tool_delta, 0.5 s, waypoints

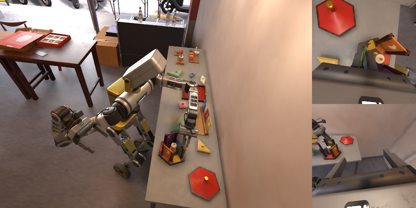R -223 667 394, 81 43 -40, -24 -37 -90, 110. L 226 931 546, -11 87 -48, -97 0 23, 16. Base. Camera 1071, 3 72 69, 100 -4 0

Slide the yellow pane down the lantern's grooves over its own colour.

R500500500 L446450437500499499507 B500500500
